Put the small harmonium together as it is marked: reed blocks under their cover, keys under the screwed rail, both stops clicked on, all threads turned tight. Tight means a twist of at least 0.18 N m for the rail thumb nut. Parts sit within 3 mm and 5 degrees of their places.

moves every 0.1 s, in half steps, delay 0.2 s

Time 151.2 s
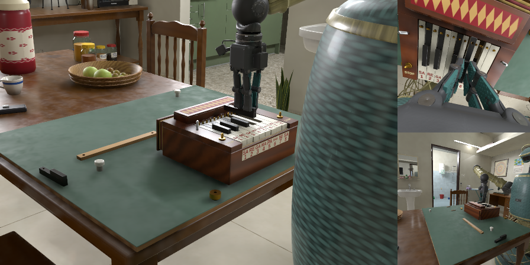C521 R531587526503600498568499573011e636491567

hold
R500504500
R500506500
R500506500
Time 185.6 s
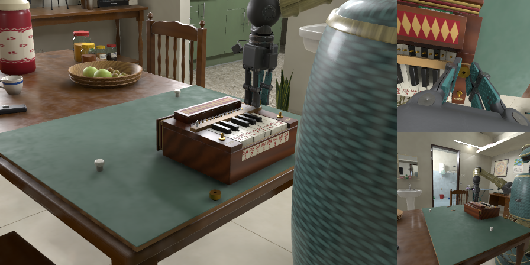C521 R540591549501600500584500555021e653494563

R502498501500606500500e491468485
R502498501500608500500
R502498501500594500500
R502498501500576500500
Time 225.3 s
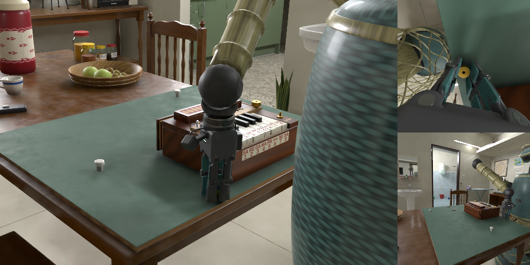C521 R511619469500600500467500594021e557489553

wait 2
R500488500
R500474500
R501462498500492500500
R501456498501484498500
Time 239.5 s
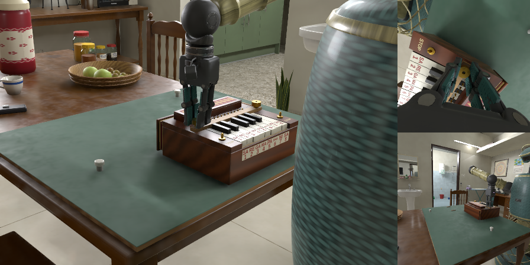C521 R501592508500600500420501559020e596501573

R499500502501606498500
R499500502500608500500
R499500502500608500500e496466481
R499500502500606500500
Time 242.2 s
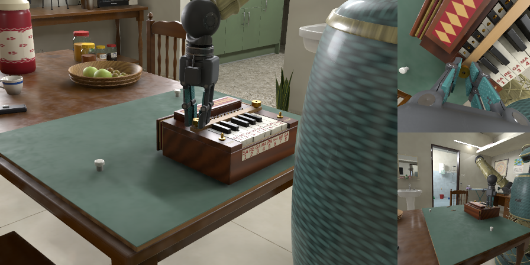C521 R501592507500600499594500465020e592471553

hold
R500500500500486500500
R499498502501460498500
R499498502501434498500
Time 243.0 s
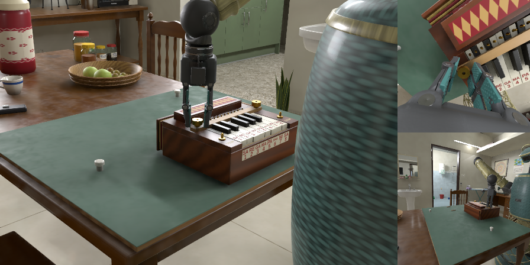C521 R500592508501600500600499509030e593477558

R498500499500392500500e506548532
R501500498500392500500
R500500500500394500500
R499500497500394500500
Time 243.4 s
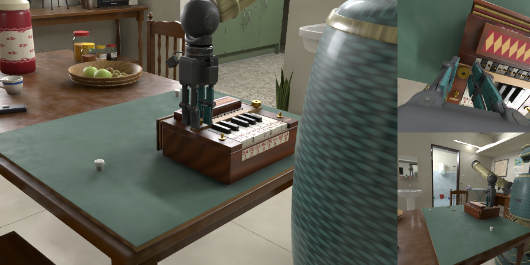C521 R500592508501600500563499578030e594486565

R499500497500394500500
R500500500500394500500
R500502500498394499500e501540520
R500500500500394500500
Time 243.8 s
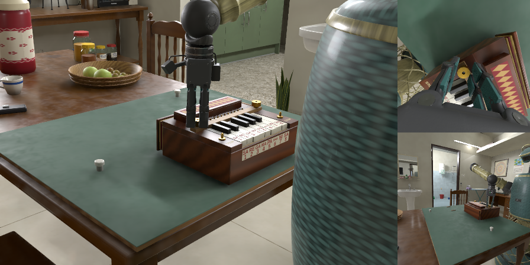C521 R500592508500600500499500600030e595494569

R498500499500392500500
R501500498500392500500
R499500497500394500500e500534514
R500500500500394500500
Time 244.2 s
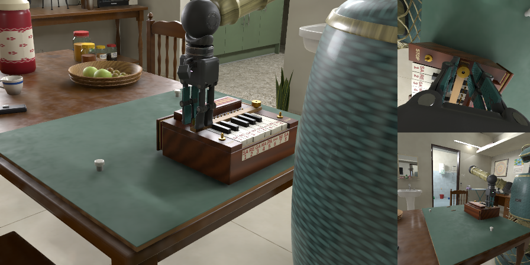C521 R500592508500600500421500561030e596501573

R500500500500394500500
R500500500500394500500
R499500497500392500500
R498500499500392500500e496530509
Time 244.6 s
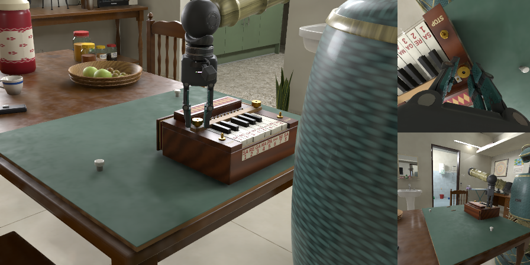C521 R500592508500600500400500497030e596508575

R500500500500394500500
R500500500500394500500
R501500498500394500500
R499500497500400500500e496524507
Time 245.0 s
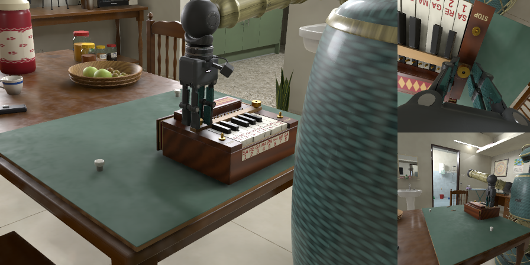C521 R500592508501600499440500420030e596513577

R498500499500416500500
R500500500500442500500
R500500500502474501500
hold
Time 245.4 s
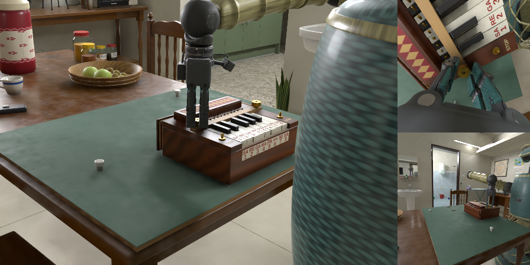C521 R500592508501600500508499400030e595518579

R498500499500500500500
R500500500500500500469
R500500500
hold
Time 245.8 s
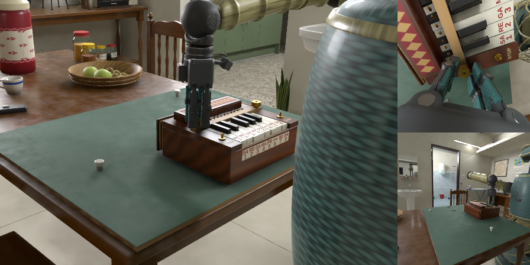C521 R500592508500600500519500402030e595518579

hold
R498500499500512500500
R498500499500538500500
R498500499500564500500
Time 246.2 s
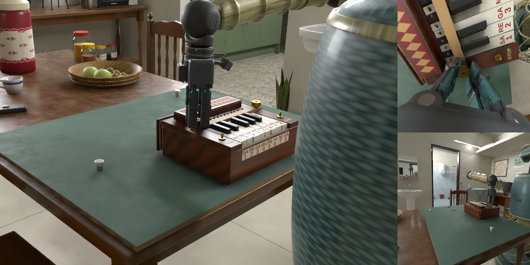C521 R501592508500600500520500402021e595518579

R498500499500588500500e502486497
R500500500500602500500
R500500500500608500500
R500500500500608500500
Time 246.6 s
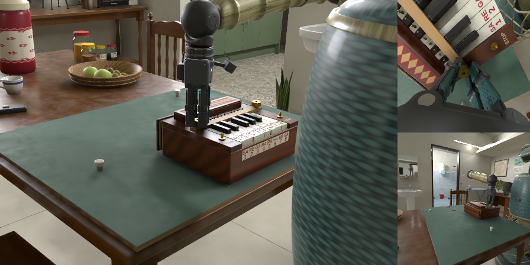C521 R501592508501600500476500403021e595516578

R498500499500608500500e500480493
R498500499500608500500
R500500500500606500500
R500500500500608500500
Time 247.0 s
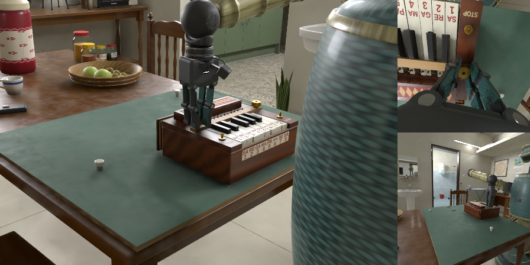C521 R501592508501600500414501449021e596511576

R500500500500606500500e499474490
R500500500500608500500
R500500500500608500500
R500500500501606498500e499472487
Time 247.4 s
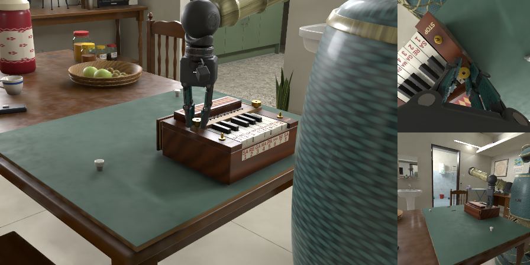C521 R501592508501600500403501526021e596505574

R500500500501606498500
R500500500500606500500
R500500500500608500500
R500500500500608500500e497468482
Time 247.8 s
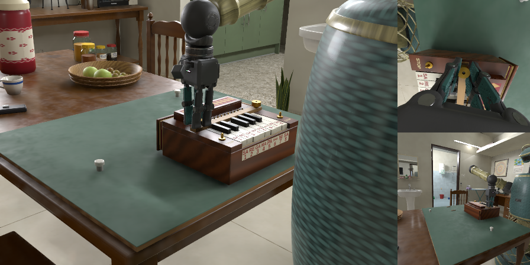C521 R501592508501600500450501587021e595499571

R500500500500606500500
R499500502501606498500
R499500502501608498500e493462477
R499500502503608499500
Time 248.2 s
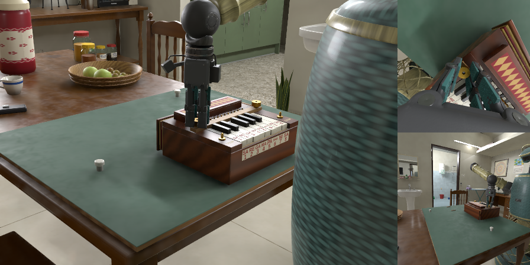C521 R501592508500600499518501598021e595491568

R499500502503606499500
R499500502503606499500
R499500502500608500500e492456469
R499498502500598500500
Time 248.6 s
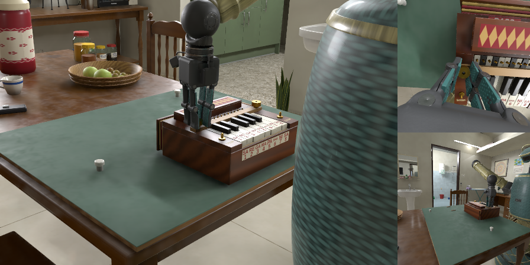C521 R501592507500600499588500548021e594482562

R499498502501584498500
R499498502503558499500
R499498502503528499500e498490489
hold
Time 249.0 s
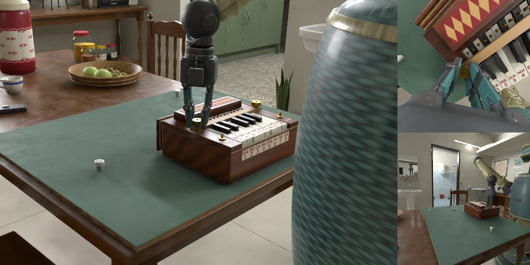C521 R501592507500600499598499478021e592473555

R499498502500500500500
hold
hold
R499498502500498500510
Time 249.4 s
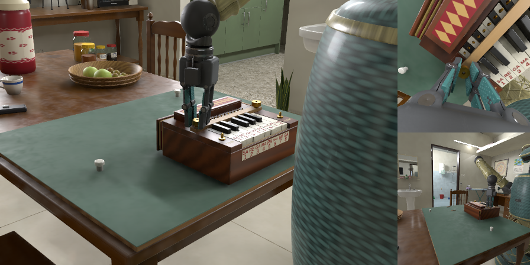C521 R500592507501600500594499466021e592472554

hold
hold
hold
R500500500500488500500
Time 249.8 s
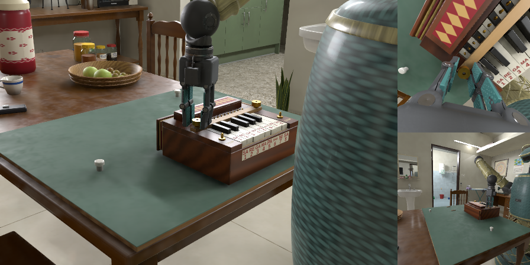C521 R500592508501600500594499466031e592473554

R500500500500464500500
R500500500500436500500
R501500498500412500500
R499500497500398500500
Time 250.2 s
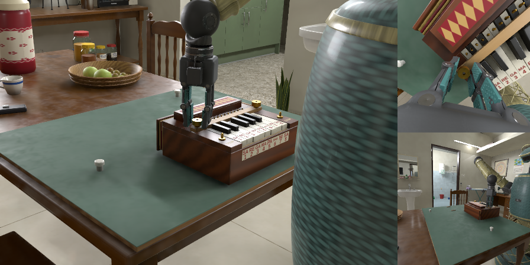C521 R500592508501600500599499484031e593474556

R499502497500392500500
R500502500500392500500
R500500500500394500500
R500500500500394500500
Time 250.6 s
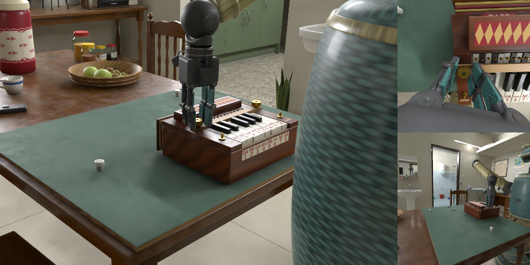C521 R500592508501600500583499556031e594483562

R499500497500394500500e503542525
R498500499500392500500
R500500500500392500500
R501500498500394500500
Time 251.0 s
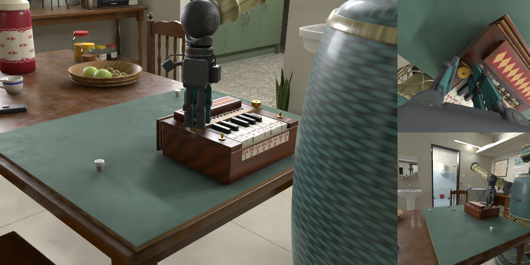C521 R500592508501600500528500596031e595491567

R499500497500394500500
R500502500500394500500e501538517
R500500500500394500500
R500500500500392500500
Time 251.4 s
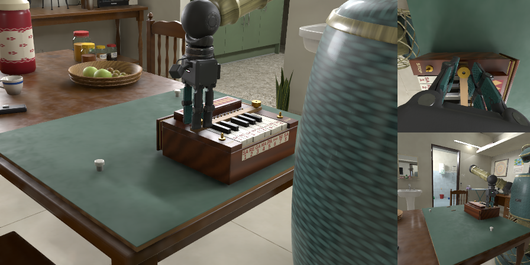C521 R500592508500600500443500582031e595498571

R498500499500392500500
R498500499500394500500e498528511
R500500500500394500500
R501500498500394500500e498530511
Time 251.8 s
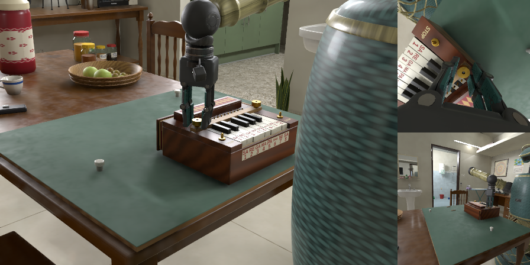C521 R500592508500600500401500516031e596505574

R499500497501392498500
R498500499501392498500
R498500499500394500500
R501500498500394500500e501530510
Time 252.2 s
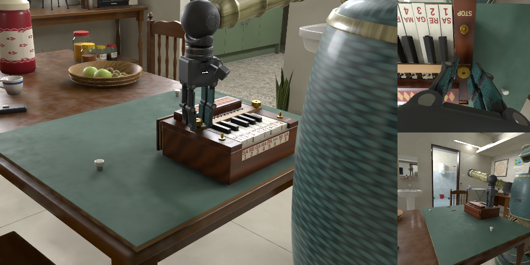C521 R500592508501600500419501441031e595511577

R501500498500394500500
R500500500500400500500
R500500500500418500500
R501500498500444500500
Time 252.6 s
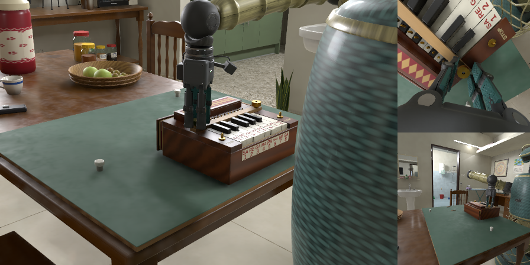C521 R501592508501600500476500403031e595516578

R500500500500472500500
hold
hold
R498500499500502500469
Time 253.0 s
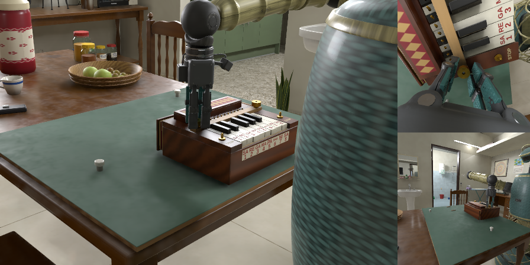C521 R501592508501600500520500402031e595518579

hold
R498500499500500500500
hold
R498498499500512500500
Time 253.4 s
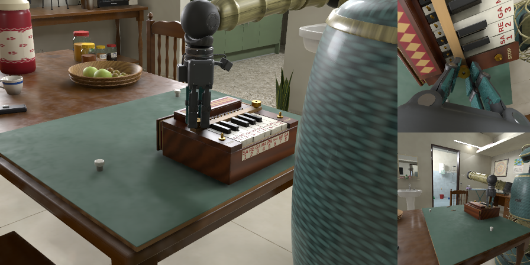C521 R501592508501600500519500402022e595518579

R500498500500536500500
R500498500500564500500e501494498
R500498500500588500500
R500498500500602500500
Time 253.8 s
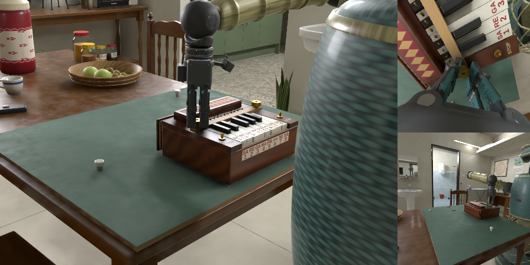C521 R501592508501600500501500400021e595518579

R498498499500606500500
R498498499500606500500e498478492
R498498499500606500500
R500498500501608498500
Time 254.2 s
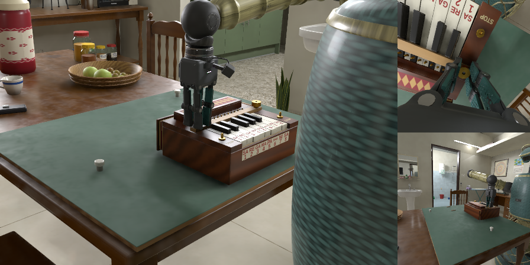C521 R501592508500600500433500426021e596514578

R500498500501608498500
R500498500500606500500e500474488
R500498500500606500500
R500498500500608500500e499472487
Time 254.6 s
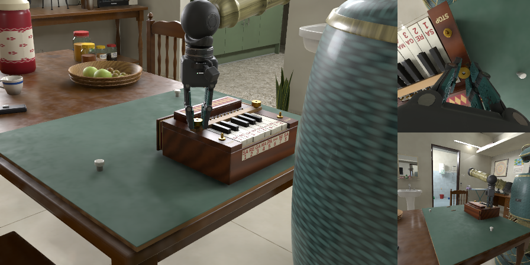C521 R501592508501600500400501496021e596508576

R500498500501606498500
R500498500501608498500e496472488
R500498500501606498500
R500498500500608500500
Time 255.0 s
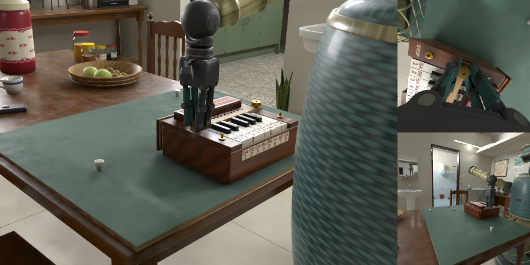C521 R501592508501600500427501569021e596502573

R500498500500606500500
R500498500501606498500e497466482
R499498502501606498500
R499498502501608498500
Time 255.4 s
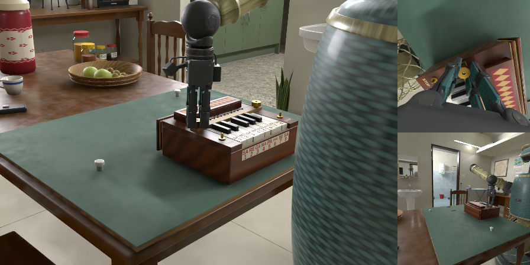C521 R501592508500600499498501600021e595495570

R499498502502606501500e495462478
R499498502502608501500
R499498502500608500500
R499498502501606498500
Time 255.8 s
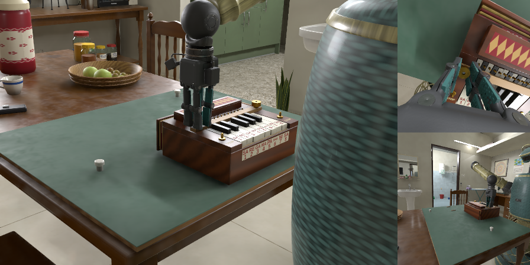C521 R501592507500600500570500571020e595488566

R499498502501608498500e493456467
R499498502503600499500
R499498502502582501500
R499498502502556501500
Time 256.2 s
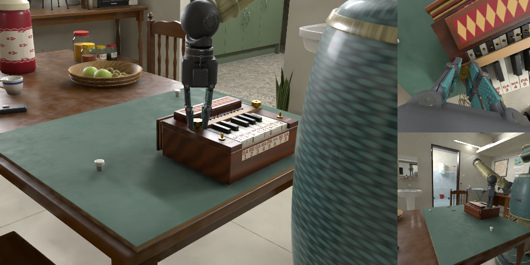C521 R500593507501600499600499509020e593479559

R499498502502528501500
hold
hold
R500500500500500500500
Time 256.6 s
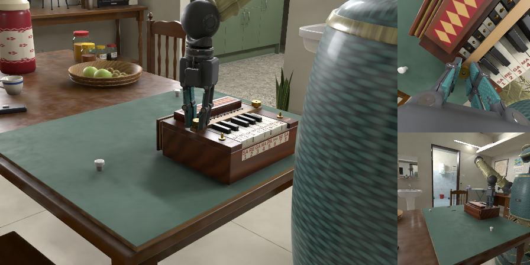C521 R501593507500600500594499466020e592473555

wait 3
R500500500500498500510
hold
R500500500500500500500
hold
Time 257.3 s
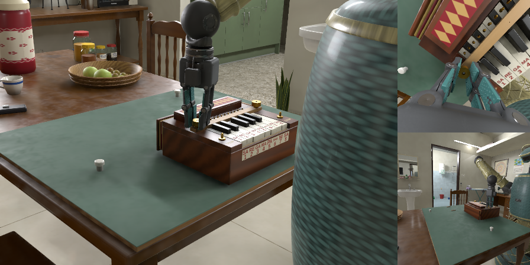C521 R501593507500600500594499466028e592473555

hold
R500498500500480500500
R500498500500454500500
R499498502500426500500
R497500501500406500500
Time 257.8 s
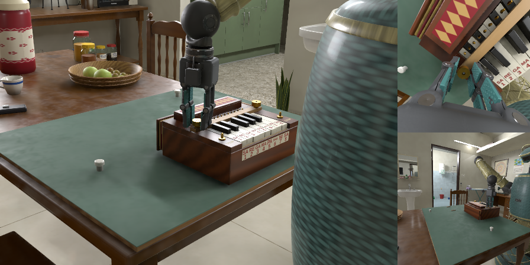C521 R500592507500600500596499471031e592474555

R500500500500396500500
R501500498500394500500
R501500498502394501500
R499500497500394500500e503544528
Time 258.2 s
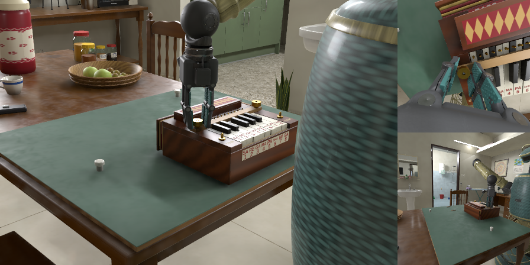C521 R500592508501600499594499534031e594482561

R498500499500394500500
R500502500500392500500
R500500500500392500500
R499500497500392500500
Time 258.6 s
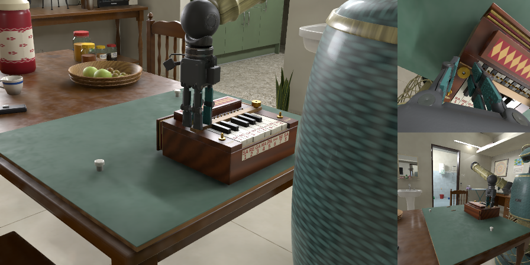C521 R500592508501600500542500591031e595490567

R498500499500394500500e503536518
R500500500500394500500
R500500500500394500500
R501500498500394500500e500534514
